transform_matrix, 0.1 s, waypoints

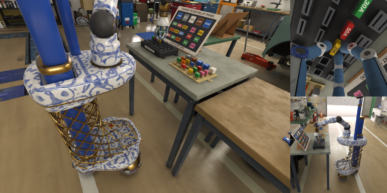R 548 195 929, -1 0 -100, 100 0 -1, 14, tips 0 -23 147, 10 6 147, -10 6 146. Base. Camera -145 -663 1254, 44 63 -63, 85 -53 7
matrix: -0.002 1.000 -0.010 0.548 1.000 0.002 0.003 0.195 0.003 -0.010 -1.000 0.929; gripper: 0.014; thumb: 0.000 -0.023 0.147; index: 0.010 0.006 0.147; middle: -0.010 0.006 0.146
base: 0.000 0.000 0.000

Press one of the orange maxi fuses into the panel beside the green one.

matrix: -0.001 1.000 0.002 0.548 1.000 0.001 0.000 0.188 0.000 0.002 -1.000 0.945
base: 0.000 0.000 0.001
